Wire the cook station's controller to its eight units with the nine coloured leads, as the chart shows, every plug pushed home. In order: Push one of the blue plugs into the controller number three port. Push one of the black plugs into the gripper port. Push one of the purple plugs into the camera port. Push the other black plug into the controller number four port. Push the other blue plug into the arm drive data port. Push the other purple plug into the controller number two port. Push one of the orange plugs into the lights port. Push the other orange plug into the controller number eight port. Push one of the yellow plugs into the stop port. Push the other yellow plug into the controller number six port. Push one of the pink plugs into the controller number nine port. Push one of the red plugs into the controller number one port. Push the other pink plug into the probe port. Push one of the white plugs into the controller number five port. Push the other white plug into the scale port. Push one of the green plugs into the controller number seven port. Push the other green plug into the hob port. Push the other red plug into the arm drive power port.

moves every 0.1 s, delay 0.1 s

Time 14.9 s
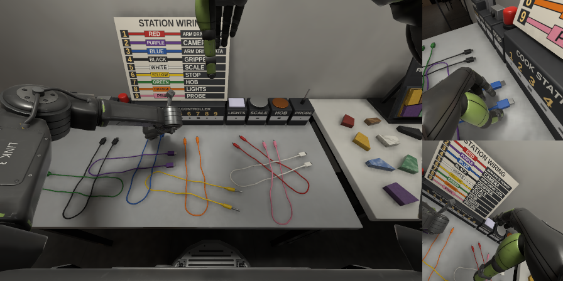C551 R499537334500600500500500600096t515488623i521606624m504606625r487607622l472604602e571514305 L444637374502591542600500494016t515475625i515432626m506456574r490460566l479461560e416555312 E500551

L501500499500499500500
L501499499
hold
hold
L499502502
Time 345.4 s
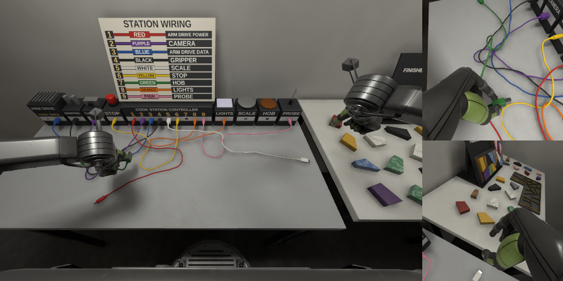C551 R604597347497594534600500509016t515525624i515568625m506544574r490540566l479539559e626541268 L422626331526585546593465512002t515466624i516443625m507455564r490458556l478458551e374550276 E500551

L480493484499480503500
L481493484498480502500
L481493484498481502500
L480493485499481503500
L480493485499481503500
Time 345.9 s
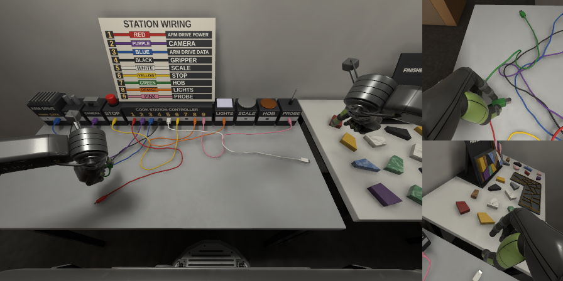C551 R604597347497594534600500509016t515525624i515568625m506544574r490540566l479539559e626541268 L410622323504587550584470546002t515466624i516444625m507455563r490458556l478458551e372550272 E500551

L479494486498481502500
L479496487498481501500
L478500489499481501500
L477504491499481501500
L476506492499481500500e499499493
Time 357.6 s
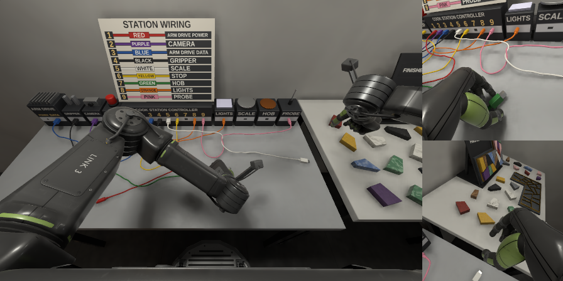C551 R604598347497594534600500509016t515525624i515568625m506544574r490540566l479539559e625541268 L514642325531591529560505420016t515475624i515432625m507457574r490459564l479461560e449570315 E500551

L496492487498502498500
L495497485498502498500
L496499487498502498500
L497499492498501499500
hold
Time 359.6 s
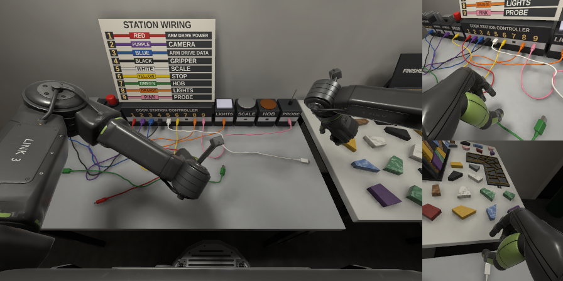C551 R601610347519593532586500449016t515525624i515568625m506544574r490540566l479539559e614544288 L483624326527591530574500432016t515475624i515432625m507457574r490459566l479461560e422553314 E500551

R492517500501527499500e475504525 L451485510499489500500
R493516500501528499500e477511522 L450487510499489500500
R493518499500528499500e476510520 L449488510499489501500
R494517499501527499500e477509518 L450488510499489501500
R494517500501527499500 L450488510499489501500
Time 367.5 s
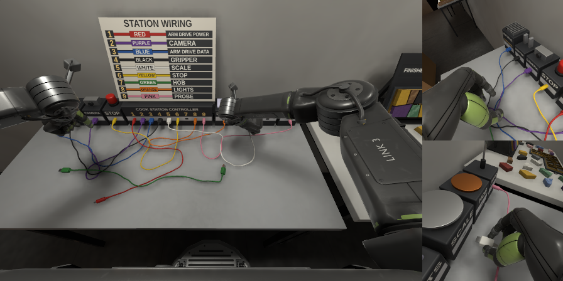C551 R539633378500592539600500500004t517533624i518560624m506545563r490543556l478542551e566555316 L396598346503594534600500491016t515475624i515432625m507457574r490459566l479461560e372542268 E500551

R501500505500502500500
R501500512500504501500
R501500514500504501500
R501499512
R501499508
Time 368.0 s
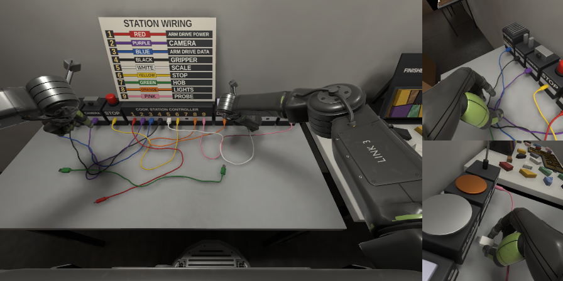C551 R540634383501592539600501495004t517533624i518560624m506545563r490543556l478542551e562557316 L396598346503594534600500491016t515475624i515432625m507457574r490459566l479461560e372542268 E500551

R501499505500500500500
R501499504
R501499504
R501499503
hold
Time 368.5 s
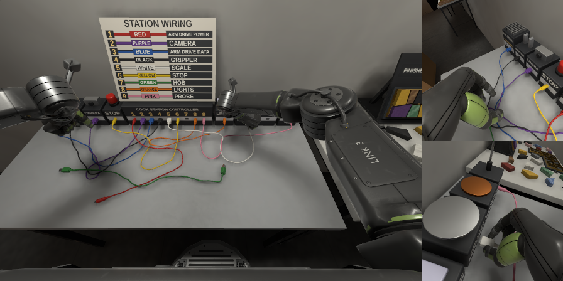C551 R540634386502592538600500495004t516533623i517560624m506545563r490543556l478542551e559558317 L396598346503594534600500491016t515475624i515432625m507457574r490459566l479461560e372542269 E500551

hold
hold
R501499503
R501499504t505518494
hold
hold
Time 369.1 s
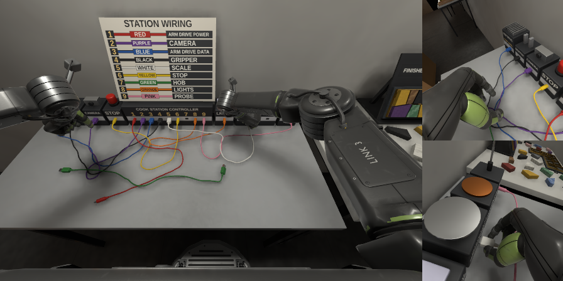C551 R540634387502592538600500495004t515533623i517560624m506545563r490543556l478542551e559559317 L396598346503594534600500491016t515475624i515432625m507457574r490459566l479461560e372542269 E500551

R500500505502505500500t507521492i502479492
R500501509503509500500t507526489i503475488
R499500512502509500500t508526489i504474488
R500500511501508500500t509527489i505473488
Rt505526489i505472487
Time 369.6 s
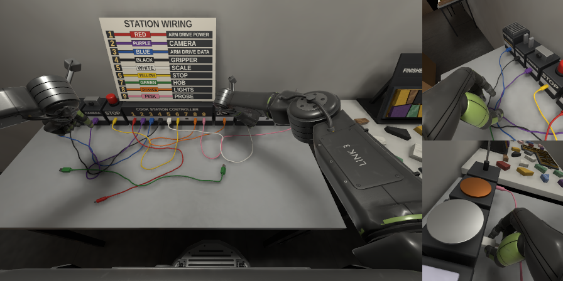C551 R539634389506592539599500485003t513534623i516561625m506545563r490543556l478542551e552562317 L396598347503594534600500491016t515475624i515432625m507457574r490459566l479461560e372542270 E500551

hold
R503501502501495500500
R504501496501490500500
R504501495501492500500
hold
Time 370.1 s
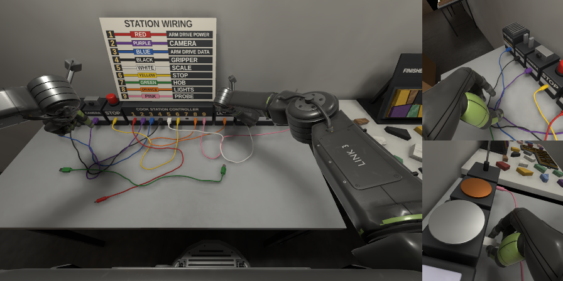C551 R539634389504592540599500488003t512535623i516561625m506545563r490543556l478542551e555561317 L396598347503594534600500491016t515475624i515432625m507457574r490459566l479461560e372542269 E500551

hold
hold
Rt503520492i503479491 L497504497500493500500
R502498498t501507498i501492498 L492510495501485500500
R504489494t500499500i500501500 L489516493501479500500
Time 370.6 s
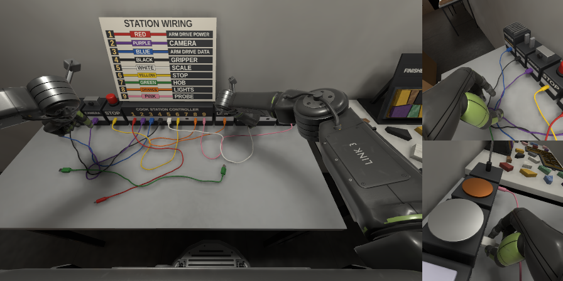C551 R539634388503591541600500491003t513534623i516561625m506545563r490543556l478542551e557560317 L395599346502594534600500495016t515475624i515432625m507457574r490459566l479461560e372542269 E500551

R507477489t500498500i500503500 L486518492501475500500
R518470482499499500500t500497499i500505500 L485519491501473501500
R530472477499497500500t501494501i500506501m500501503r500498503l500498504 L485520491501473501500
R538477476499497500500t501494501i499504500m500499504r500499503l500499503 L485520492501473501500
R541480476499497500500t501496501i499502500m500500506r500498506l501498506 L485520493501472501500
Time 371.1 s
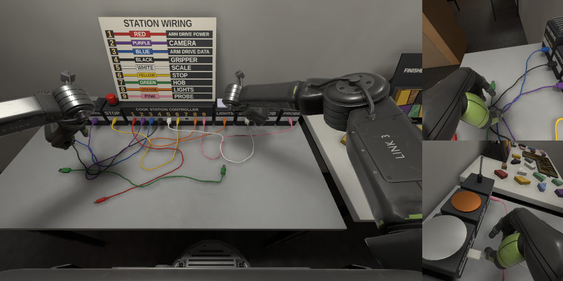C551 R546624381503592540600500493011t513529623i516566625m506545564r490543557l478541552e570550315 L387609342486593534592500540016t515475624i515432625m507457574r490459566l479461560e375545276 E500551

R541482476498497500500t501498501i499501500r500499504l501499504 L484520494501473501500
R541481475498497500500m500501504l500500503 L484520494501473501500
R540481475498497500500m500500502r500500502l500500502 L484520493501473501500
R540481475499497500500m500500502r500500502 L484520492501473501500e509509513
R541482476499497500500m500500502r500500502 L484520493501473501500
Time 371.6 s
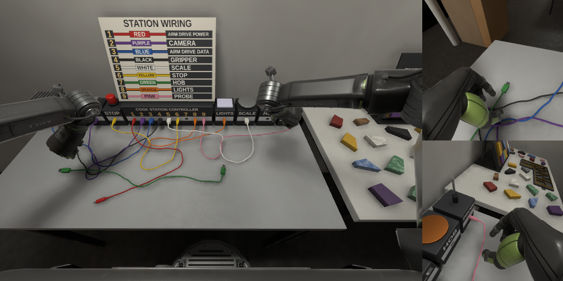C551 R568613368500593538600500499016t514525625i515568625m506545571r490541563l478539558e595540304 L377621339468592524560500580016t515475624i515432625m507457574r490459566l479461560e379551283 E500551

R541482476498497500500r500500502l501500501 L483520494501473501500
R540481476498497500500m500500502 L480522493500473501500
R540481476499497500500r500499501l500500501 L478524491500475501500
R540482475499497500500 L479521491500481501500
R539482476499497500500m500499501 L482516493501489500500
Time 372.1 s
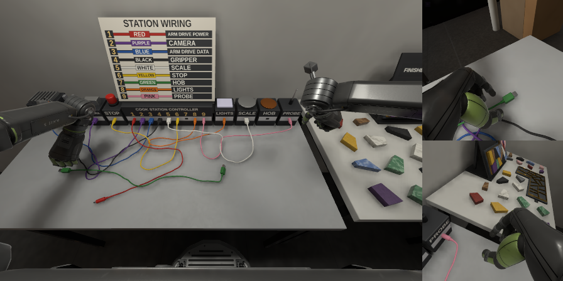C551 R589604355498593536600500505016t514525625i515568625m507544573r490541566l479539560e615535285 L366633334458591505514501599016t515475624i515432625m507457574r490459566l479461560e385558290 E500551

R531485481499498499500e521508466 L490508496501495500500
R523489486499499499500e514510476
R512494493e506505489
hold
L500499499
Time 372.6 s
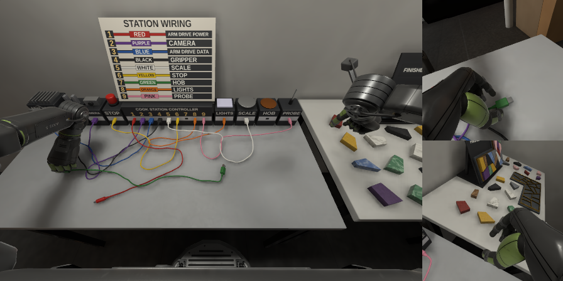C551 R604597347497594534600500509015t514525625i515568625m507543574r490540566l478539560e626539269 L361638333458591501503500600016t515475624i515432625m507457574r490459566l479461560e386562292 E500551

R499499499500500500500
R500499498
hold
hold
L497503497500499500500
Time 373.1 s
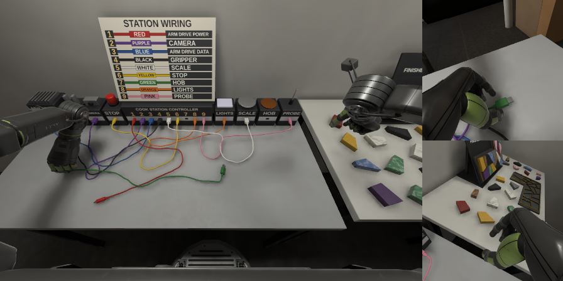C551 R604597347497594534600500509015t514525625i515568625m507543574r490540566l478539560e626539268 L361638333458591501504500600016t515475624i515432625m507457574r490459566l479461560e386562291 E500551

L494509496500497500500
L495513496
L497514497500499500500
L499511498
L500506498
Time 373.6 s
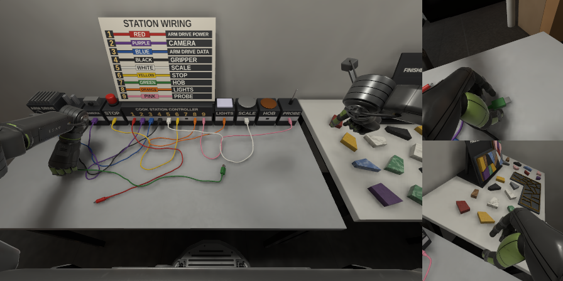C551 R604597347497594534600500509015t514525625i515568625m507543574r490540566l478539560e626539268 L359643331458591500501500600016t515475624i515432625m507457574r490459566l479461560e387565292 E500551

L500502499
hold
hold
hold
L500499499t500495500i500504500
L500498499
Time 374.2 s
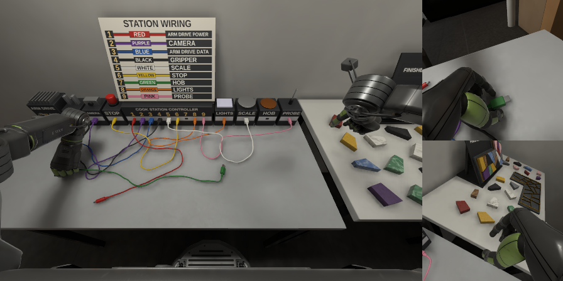C551 R603597347497594534600500509015t514525625i515568625m507543574r490540566l478539560e626539269 L359645331458591500500500600016t515475624i516432625m507457574r490459566l479461560e388566293 E500551

L500498499i500505500
Lt500496500i500505500
Li500505500
L500498499t499496500i500505500
L500496499t500497499i501504499
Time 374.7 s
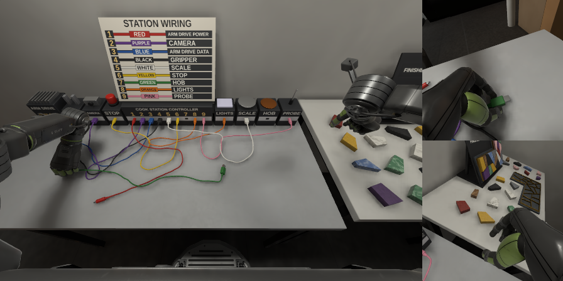C551 R604597347497594534600500509015t514525625i515568625m507543574r490540566l478539560e626539268 L359645331458591500501500600007t515469624i516438626m507457574r490459566l479461560e388566292 E500551

L500492499t501488497i502512496m500500498r500500498l500500498
L501482499t502481493i503519492m500500497r500500497
L501472500500502500500t502479492i503520492m500500497l501500497
L504466503500510500500t503478492i504521492m500500497r500500497
L507466507500519500500m500500497r500500497l501500497
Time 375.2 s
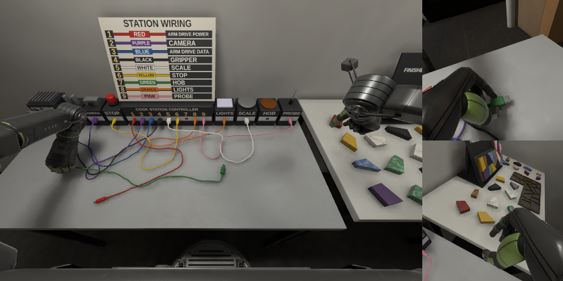C551 R604597347497594534600500509015t514525625i515568625m507543574r490540566l478539560e626539268 L359638332458591501502500600004t515468624i516441625m507457571r490459563l479461558e385562290 E500551

L508475509500524501500m500500497
L508485510500525501500m500500497r500500497l500500498
L507492509500521500500m500500497l500500498
L505495506500515500500
L502498502500508500500m500500497r499499498l500499498
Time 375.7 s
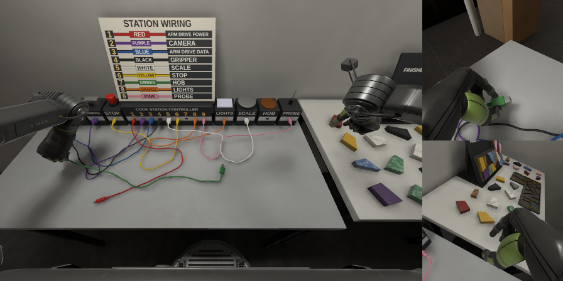C551 R604597347497594534600500509015t514525625i515568625m507543574r490540566l478539560e626539269 L363626338461591517540500591004t515467624i518441626m507457566r491460559l479461554e380554285 E500551

L501499500
hold
L500499499500500500500t504479492m500499499r500499499l500499499
hold
hold
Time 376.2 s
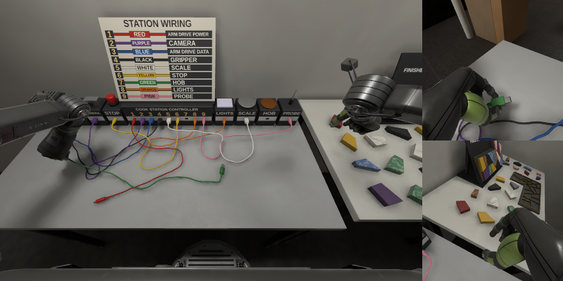C551 R604597347497594534600500509015t514525625i515568625m507543574r490540566l478539560e626539268 L363626338463591520547500588004t515467624i518440626m507456563r490459557l478459552e379553284 E500551

Lt504479493i501521491m500499500r500498499l500499499
hold
hold
hold
hold
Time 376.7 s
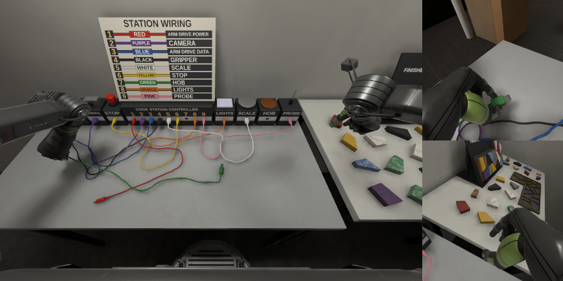C551 R604597347497594534600500509015t514525625i515568625m507543574r490540566l478539560e626539268 L363626338463591519547500588005t517467624i516440626m507455563r490457556l478458551e379553284 E500551

hold
hold
hold
hold
hold
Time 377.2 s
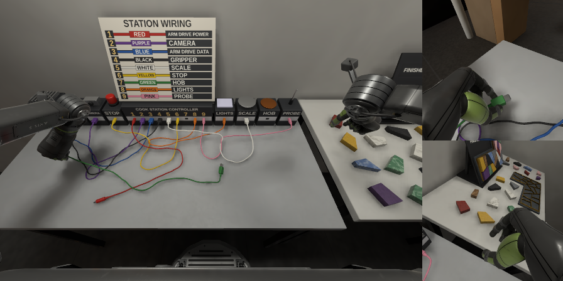C551 R604597347497594534600500509015t514525625i515568625m507543574r490540566l478539560e626539268 L363626338463591519547500588005t517467624i516440626m507455563r490457556l478458551e379553284 E500551

hold
hold
hold
hold
L508491507500508500500
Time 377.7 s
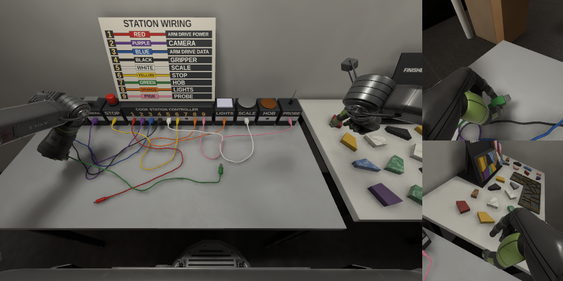C551 R604597347497594534600500509015t514525625i515568625m507543574r490540566l478539560e626539268 L363626338463591519547500588005t517467624i516440626m507455563r490457556l478458551e379553284 E500551

L517484516500516500500e502490504
L524478522501522500500e504485505
L529474526501526500500t501479492e503487504
L533474527500528500500e504490505
L536478525500526500500e506490507
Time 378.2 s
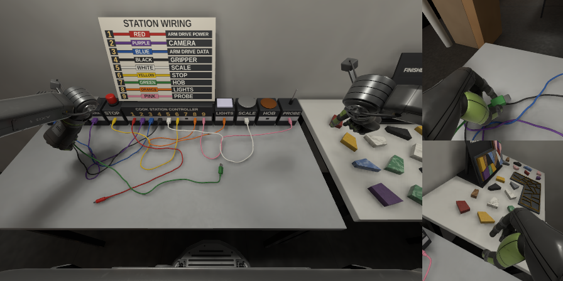C551 R604597347497594534600500509015t514525625i515568625m507543574r490540566l478539560e626539268 L371619346469591529568500574005t517467624i516440626m507455563r490457556l478458551e380548285 E500551

L541486520501522500500e510491512
L546494514501518500500
L549498510500515500500
L550501508500513500500
L550501508500513500500
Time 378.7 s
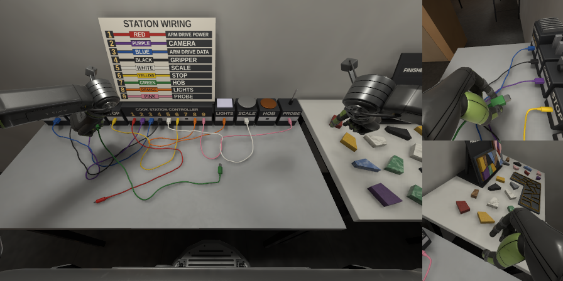C551 R603597347497594534600500509015t514525625i515568625m507543574r490540566l478539560e626539269 L397612359484591539593500537005t517467624i516440626m507455563r490457556l478458551e385545291 E500551

L550502508500513500500
L550502508500513500500
L550503508500512500500
L549507508500510500500
L548511508500508499500
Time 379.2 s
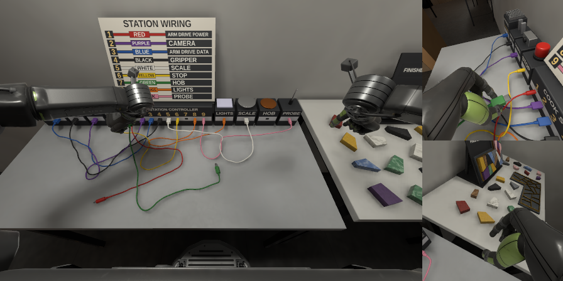C551 R603597347497594534600500509015t514525625i515568625m507543574r490540566l478539560e625539268 L425614363494591541599501514005t517467624i516440626m507455563r490457556l478458551e397545302 E500551

L547514509499506499500
L546516509499504500500t500479492
L546518508499503500500
L546519509499503499500
L543522511499503499500
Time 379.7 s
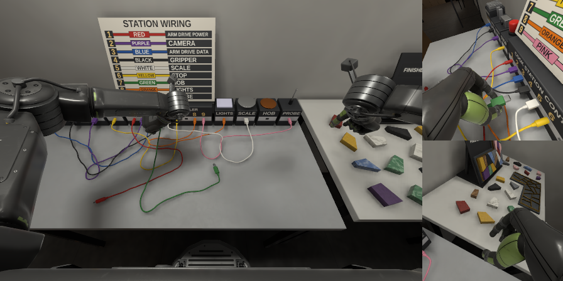C551 R603597347497594534600500509015t514525625i515568625m507543574r490540566l478539560e625539268 L451622368498592540600501504005t516467624i516440626m507455563r490457556l478458551e417552313 E500551

L537525512499503500500
L528521513500502500500
L519513513
L509505508
hold
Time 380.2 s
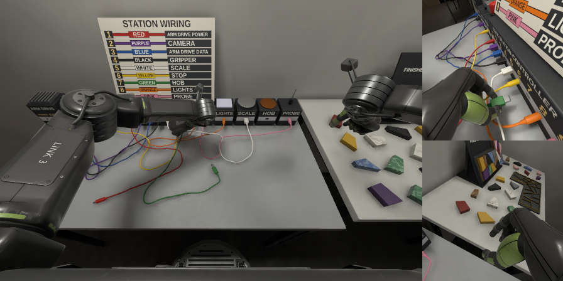C551 R603598347497594534600500509015t514525625i515568625m507543574r490540566l478539560e625539268 L469633375500592539600500500005t515467624i516440626m507455563r490457556l478458551e437561316 E500551

hold
hold
hold
hold
L498499500
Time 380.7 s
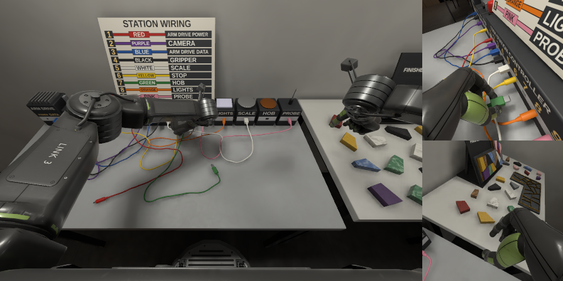C551 R603597347497594534600500509015t514525625i515568625m507543574r490540566l478539560e625539268 L470634376500592539600500500005t515467624i516440626m507455563r490457556l478458551e438561317 E500551

hold
hold
Lt503479493
hold
hold
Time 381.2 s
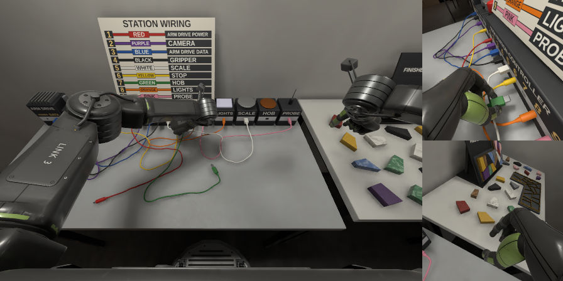C551 R603597347497594534600500509015t514525625i515568625m507543574r490540566l478539560e625539268 L470634376500592539600500500005t515467624i516440626m507455563r490457556l478458551e438561316 E500551

L500498506501498500500
L502497513501497500500
L502498515501498500500
L501498513
L499498508500499500500
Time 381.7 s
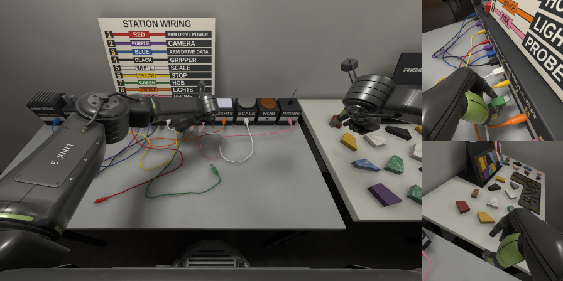C551 R603597347497594534600500509015t514525625i515568625m507543574r490540566l478539560e625539268 L471633381499592540600500503005t516467624i516440626m507455563r490457556l478458551e443562317 E500551

L499499504
L498499503
L499499504
L499498503501500500500
hold
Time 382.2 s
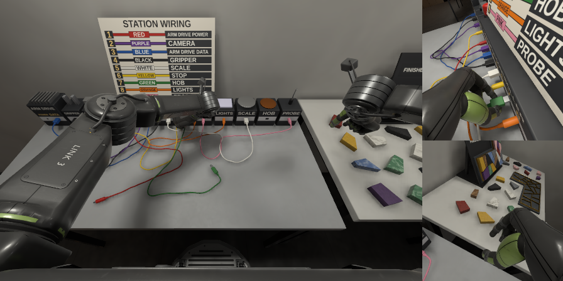C551 R603597347497594534600500509015t514525625i515568625m507543574r490540566l478539560e625539269 L471633384498592539600501504005t514467624i516440626m507455563r490457556l478458551e446563317 E500551

hold
L499499502
Lt506479492
hold
L499498503
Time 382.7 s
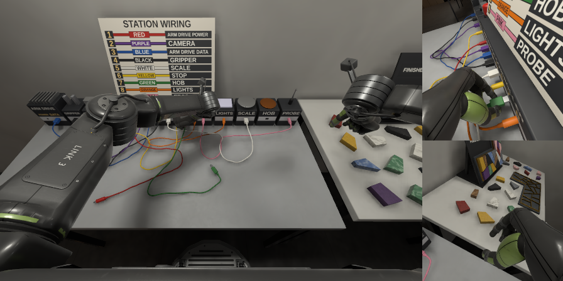C551 R603597347497594534600500509015t514525625i515568625m507543574r490540566l478539560e625539269 L471633385498592540600501504005t514467624i516440626m507455563r490457556l478458551e446563317 E500551

L499498505
hold
hold
hold
L498499499
